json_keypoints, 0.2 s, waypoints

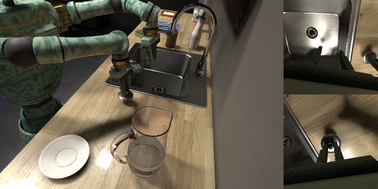R 585 75 229, 15 0 -99, -1 -100 0, 19. L 605 283 288, 15 1 -99, 1 -100 -1, 52. Camera 887 -417 701, -31 69 -65, 88 47 7
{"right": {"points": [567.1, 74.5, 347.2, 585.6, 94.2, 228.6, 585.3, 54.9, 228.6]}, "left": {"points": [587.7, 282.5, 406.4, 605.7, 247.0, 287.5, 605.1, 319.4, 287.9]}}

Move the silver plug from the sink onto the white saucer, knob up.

{"right": {"points": [563.3, 38.4, 357.2, 581.8, 48.7, 238.6, 581.7, 28.4, 238.6]}, "left": {"points": [588.7, 282.8, 406.2, 606.2, 246.9, 287.4, 605.7, 319.2, 287.5]}}
